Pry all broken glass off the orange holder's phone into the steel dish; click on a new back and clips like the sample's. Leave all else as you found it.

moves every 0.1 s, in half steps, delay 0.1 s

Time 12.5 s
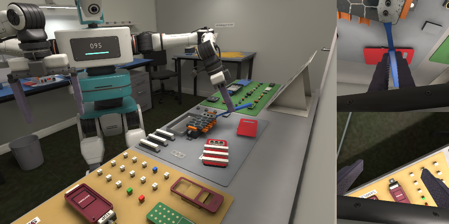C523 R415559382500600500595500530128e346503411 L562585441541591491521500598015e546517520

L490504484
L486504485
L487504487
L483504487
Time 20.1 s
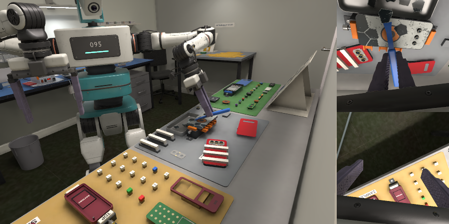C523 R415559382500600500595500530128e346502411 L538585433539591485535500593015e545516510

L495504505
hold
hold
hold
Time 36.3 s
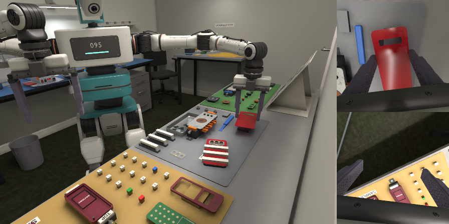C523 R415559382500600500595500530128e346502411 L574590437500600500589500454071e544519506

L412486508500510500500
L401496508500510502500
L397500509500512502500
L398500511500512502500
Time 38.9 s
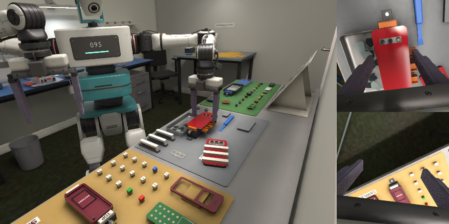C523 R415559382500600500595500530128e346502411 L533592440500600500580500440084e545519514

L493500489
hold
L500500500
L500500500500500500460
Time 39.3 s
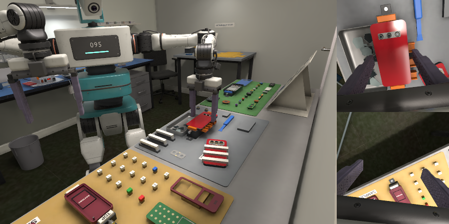C523 R415559382500600500595500530128e346502411 L532592438500600500580500440084e545519512

L500500500500500500460
L500500500500500500460
L500500500500500500460
L500500500500500500477
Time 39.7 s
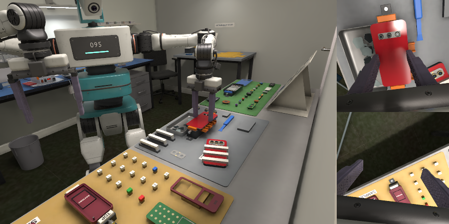C523 R415559382500600500595500530128e346502411 L532592438500600500580500440048e545519512

hold
hold
hold
L500502500
L500508500
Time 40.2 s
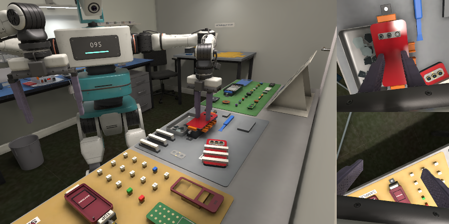C523 R415559382500600500595500530128e346502411 L532592438500600500580500440036e545519512

L500514500
L500518500
L500526502
L500526502
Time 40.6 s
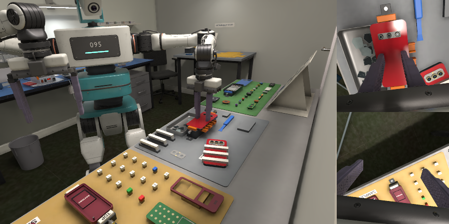C523 R415559382500600500595500530128e346502411 L532592438500600499580500440036e545519512

hold
hold
L500512502
L500500500502500500505
L497486497500492500500
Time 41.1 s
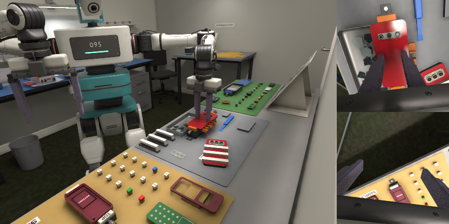C523 R415559382500600500595500530128e346502411 L532593438500600500580500440036e545519512

L493476489500484500500
L481478471500470500500
Re500502500 L471488453500458500500e491488451
L467494444500450500500e487490443
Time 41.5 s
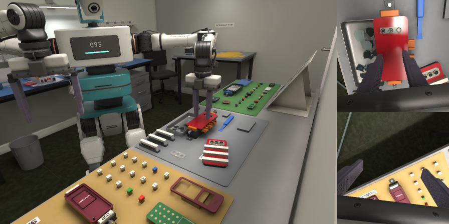C523 R415559382500600500595500530128e346502411 L530589435500600500587500451041e545518509

L465496442500448500500e482490438
L463498443500448500500
L465498442500448500500
L465502442498448500500
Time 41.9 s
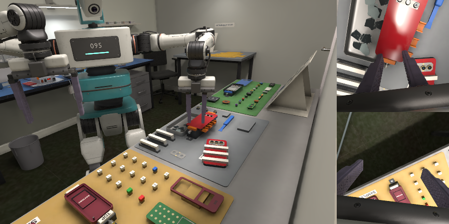C523 R415559382500600500595500530128e346503411 L521588421500600501600500492041e539516492

L463508443498448500500
L463510443500448500500
L465514442500448500500
L467520444498448498500
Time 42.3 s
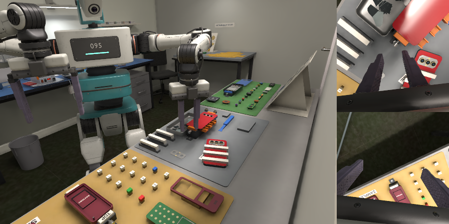C523 R415559382500600500595500530128e346503411 L513590409500600501595500531041e532517479

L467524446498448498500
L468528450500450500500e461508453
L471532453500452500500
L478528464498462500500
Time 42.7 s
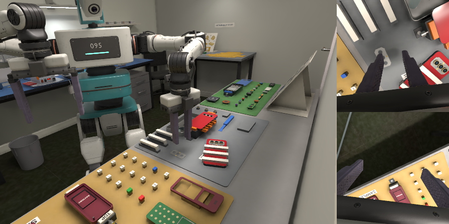C523 R415559382500600500595500530128e346502411 L507594398500600501579500561041e526519470

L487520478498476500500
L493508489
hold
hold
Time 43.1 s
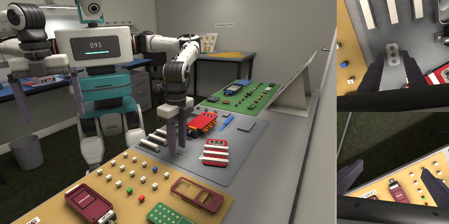C523 R415559382500600500595500530128e346502411 L503599393500600500565500576041e521522465

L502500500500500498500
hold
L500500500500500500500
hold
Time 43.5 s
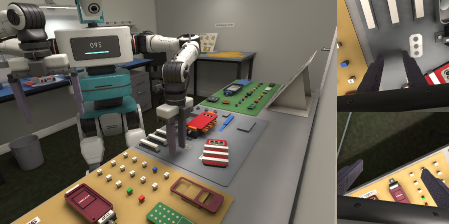C523 R415559382500600500595500530128e346502411 L503599393500600500565500576041e521522465

L500498500
L500486500
L500470502
L504450507
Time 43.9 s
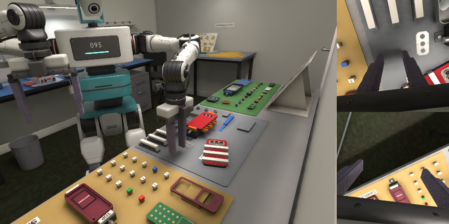C523 R415559382500600500595500530128e346502411 L503598393500600500565500576041e521521465

L508438517500500500465
L520446534
L529470555e544480552
L534500560e546494557
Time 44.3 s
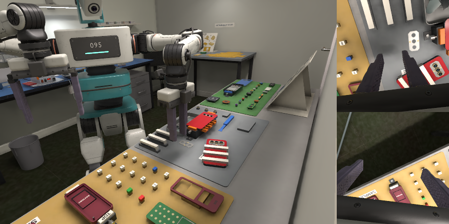C523 R415559382500600500595500530128e346502411 L506585398500600499565500576023e528515473

L531528555e538510551
L520556536e521518528
L508570517
L501562504
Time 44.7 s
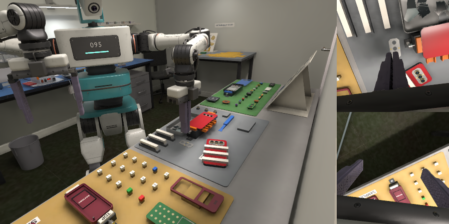C523 R415559382500600500595500530128e346503411 L512593408500600500565500576002e533518480

L500546500
L500532500
L500524498
L494512493
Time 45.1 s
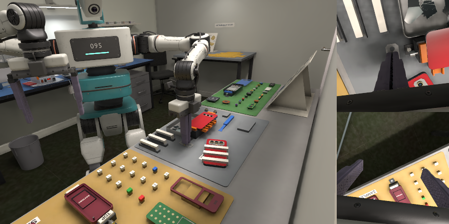C523 R415559382500600500595500530128e346503411 L512602409500600500565500576002e533522479

L489506486
L481506480
L479506478
L486506485
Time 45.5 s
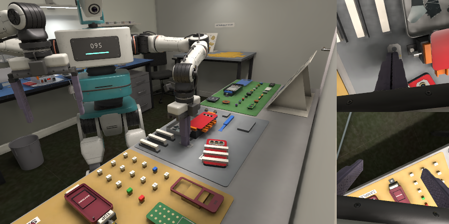C523 R415559382500600500595500530128e346503411 L510603406501600501565499576001e531522476

hold
hold
hold
L495494497
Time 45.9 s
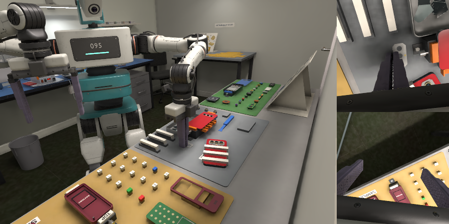C523 R415559382500600500595500530128e346503411 L509603405501600501565499576003e530522475

L495484497498502502537
L500478498
L502478502
L502486502
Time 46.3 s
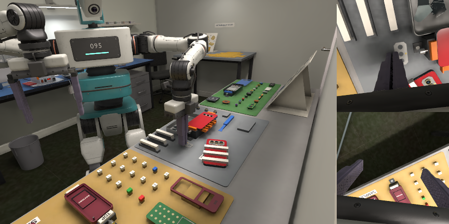C523 R415559382500600500595500530128e346503411 L509600405500600500566500575002e530522476

hold
hold
hold
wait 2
L500486500
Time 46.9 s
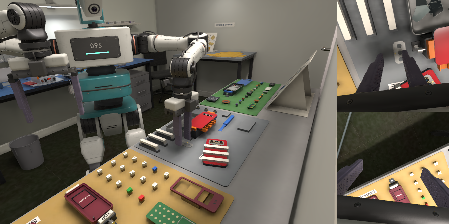C523 R415559382500600500595500530128e346503411 L509598405500600500566500576040e531521476

L500470502500500500466
L506464507
L511470512
L512500516
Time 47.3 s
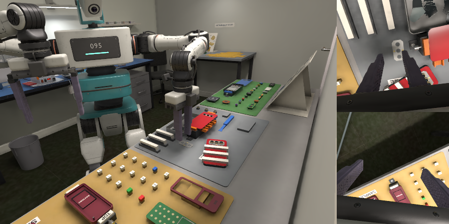C523 R415559382500600500595500530128e346503411 L510593406500600500565500576040e531519477

L511532512500502500500e506504507
L508548506
L502546502
L500538502
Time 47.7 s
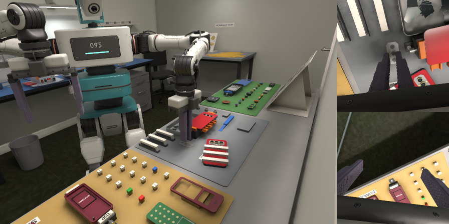C523 R415559382500600500595500530128e346502411 L512599408500600500566500575003e533519479

L498524498
L494512493
L489506488
L484506483
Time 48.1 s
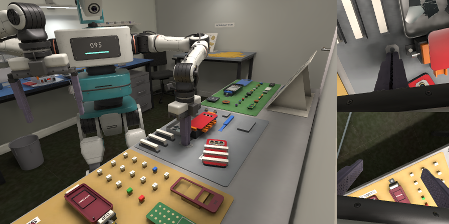C523 R415559382500600500595500530128e346502411 L511603408500600500566500575001e532522479

L481506480
hold
L492506492
hold
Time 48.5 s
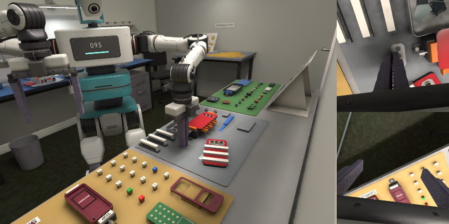C523 R415559382500600500595500530128e346502411 L509603406501600500566499575004e530522476

hold
L495496497
L495484497498500500537
L500476500
L502476502
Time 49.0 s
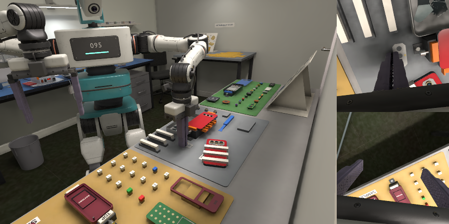C523 R415559382500600500595500530128e346503411 L509602405500600500566500575003e530522476

L502488502
hold
hold
hold
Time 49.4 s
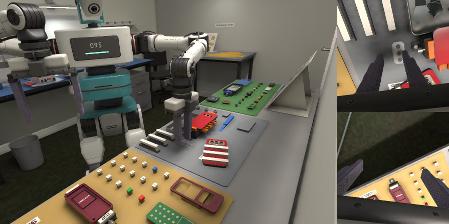C523 R415559382500600500595500530128e346502411 L509599405500600500566500575041e531521477

hold
L500500500
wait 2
L500486500
L500472502500500500466
L505466505
L508474510
L511502512
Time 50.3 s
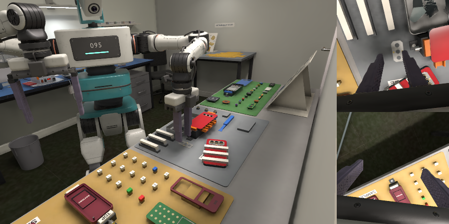C523 R415559382500600500595500530128e346502411 L510593406500600499566500575038e532518479

L508532508
L505546505e502514500
L502542502e499508496
L500532500e497510497
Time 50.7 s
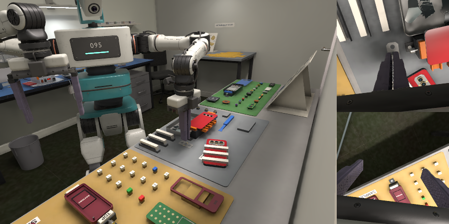C523 R415559382500600500595500530128e346502411 L511599408500600500566500575004e533521479

L498524500
L495512495
L491506488
L485506481
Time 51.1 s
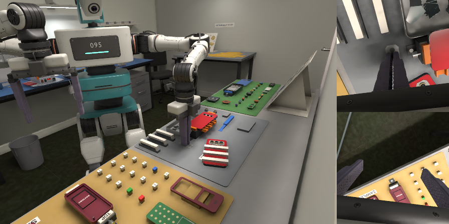C523 R415559382500600500595500530128e346502411 L511603408500600500566500575004e532522479

L483506479
L486506485
hold
hold
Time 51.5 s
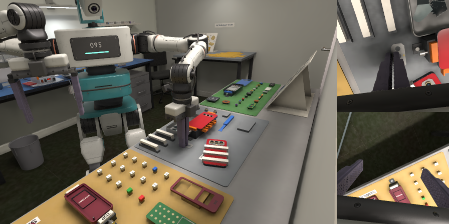C523 R415559382500600500595500530128e346502411 L509603405501600500566499575005e530522476

hold
L495496497
L498484498500500502536
L500476500
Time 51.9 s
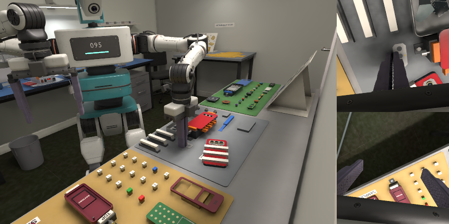C523 R415559382500600500595500530128e346502411 L508602405500600500566500575004e530522475

L502476502
hold
L500496502
hold
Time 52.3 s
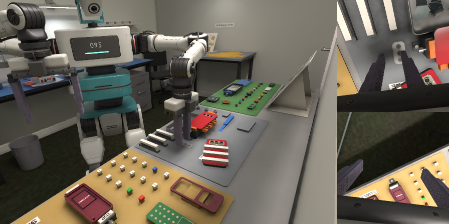C523 R415559382500600500595500530128e346502411 L509598405500600500566500575040e531521476

L500500500
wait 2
L506496507500500500466
L511496512
L513508511
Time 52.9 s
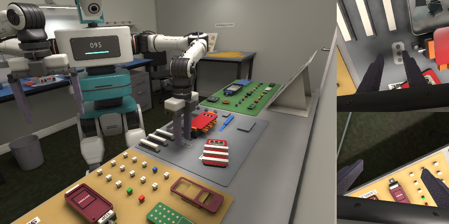C523 R415559382500600500595500530128e346502411 L509598406500600500566500575040e531521477

L508524510
L504530507500502500500
L502524500
L497512495
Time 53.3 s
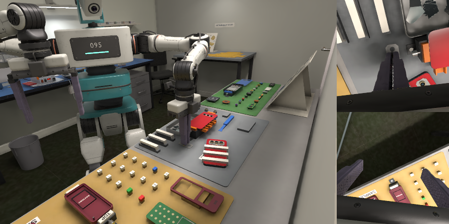C523 R415559382500600500595500530128e346502411 L511602408500600500566500575003e532522479

L492506490
L486506485
L484506483
hold
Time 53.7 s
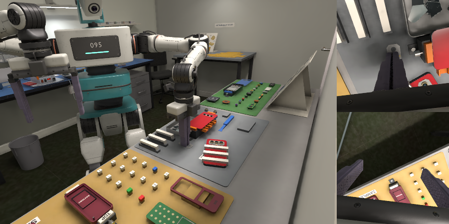C523 R415559382500600500595500530128e346502411 L510603406500600501566499575002e531523476

L492506494
hold
hold
L495496497
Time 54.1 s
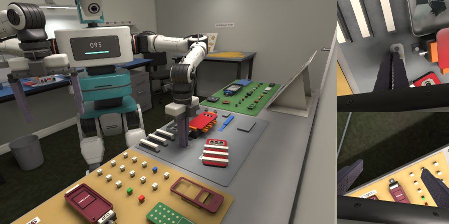C523 R415559382500600500595500530128e346502411 L509603406501600501566499575004e530523476

L495486497498500500537e502486502
L500476500
L503476503
L502486502
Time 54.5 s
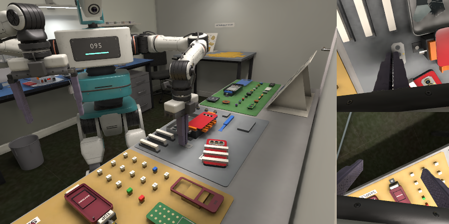C523 R415559382500600500595500530128e346503411 L509600405501600500566500575004e531521476

hold
hold
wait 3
L506510507500498502496
L511522514
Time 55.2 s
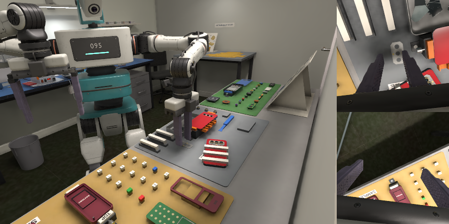C523 R415559382500600500595500530128e346503411 L509598405500600500566500575041e531520477

L511526512
L506524507502500500500
L501514504
L500506500
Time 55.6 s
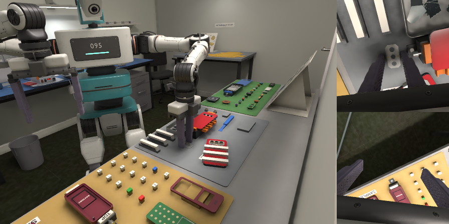C523 R415559382500600500595500530128e346503411 L511603408500600500565500576036e532522478

hold
L500506500500500500482
hold
hold
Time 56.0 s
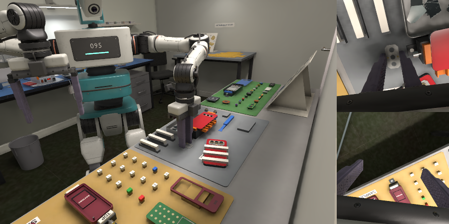C523 R415559382500600500595500530128e346503411 L511603408500600500565500576027e532523478

hold
L500504500
L500492500
L500474502
L503448505500498500500
L509436512
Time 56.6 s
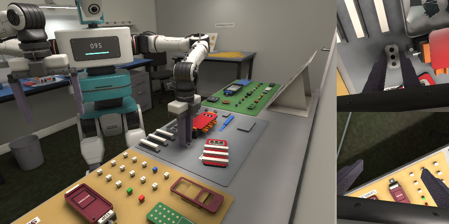C523 R415559382500600500595500530128e346503411 L511601408500600500566500576027e533522479

L524444536500496500500
L540462561e535480564
L552480578500496500500e539488581
L558494585502496500500e533494585
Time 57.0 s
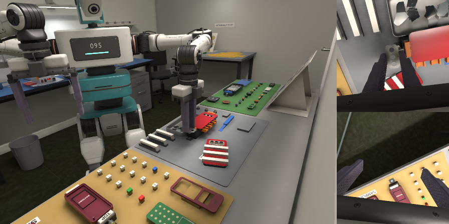C523 R415559382500600500595500530128e346502411 L516589415500600499564501577027e538517488

Re502502500 L560500587502496502500
L560500587502496502500
L558500585
L552504578502498500500
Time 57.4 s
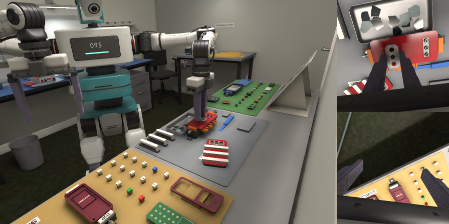C523 R415559382500600500595500530128e346502411 L531589437499600500561501579027e545517513

L539506557
L524510534502498500500
L511508514
hold
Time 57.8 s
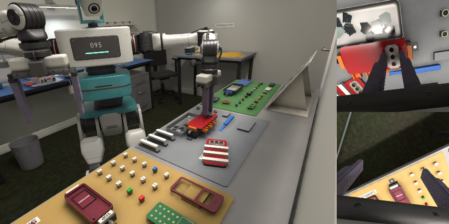C523 R415559382500600500595500530128e346502411 L538590447499600500560500580027e546518522

L500500500500500498500
hold
hold
L500508500
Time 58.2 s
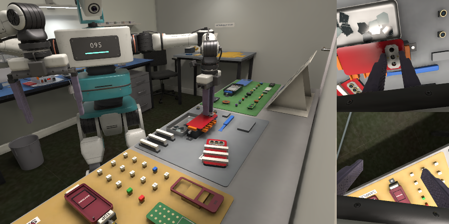C523 R415559382500600500595500530128e346502411 L538590448500600500560500580027e546518522

L502516502500500500510
L502514502500500500504
hold
hold
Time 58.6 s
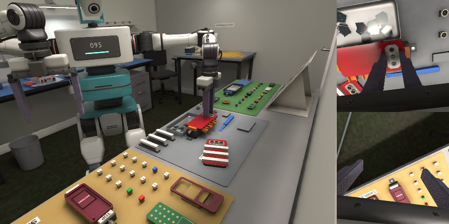C523 R415559382500600500595500530128e346502411 L539592448500600500560500580037e546519522

hold
hold
hold
hold
L500496500
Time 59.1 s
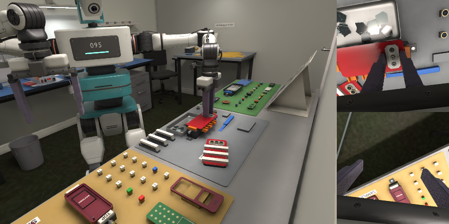C523 R415559382500600500595500530128e346502411 L539592448500600500560500580031e546519522

L500492500500500500483
hold
hold
hold
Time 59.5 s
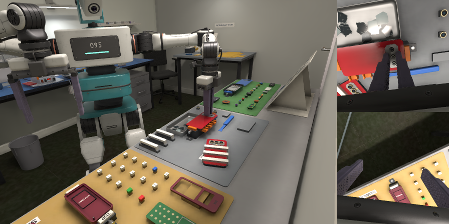C523 R415559382500600500595500530128e346502411 L539591448500600500560500580014e546518522

L500502500
L500508500
L500514500
L500520500
L500530500
